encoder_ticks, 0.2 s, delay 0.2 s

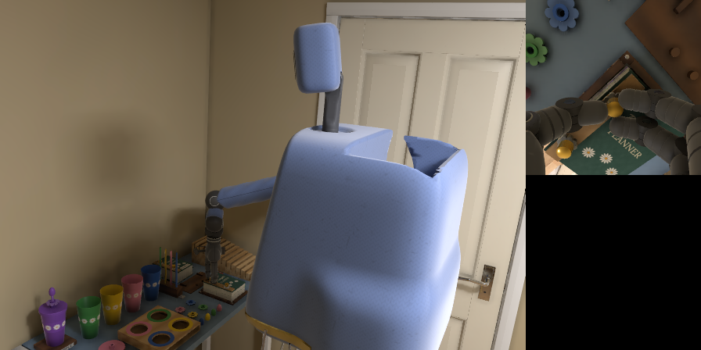R joints 60 56 -81 88 -73 -16 165, 719 -471 67, 0 1 -100, 69 -73 -1, 5, tips 0 -17 159, 15 14 160, -15 7 159. Torso joints 922. Base. Camera -346 992 1034, 48 -84 -26, -86 -51 6
2725,2687,1130,3051,1221,1869,3921,5,0,-17,159,15,14,160,-15,7,159,922,0,0,2048

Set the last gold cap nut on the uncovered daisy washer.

2737,2686,1114,3047,1225,1876,3727,14,0,-22,159,15,19,160,-15,13,159,922,0,0,2048
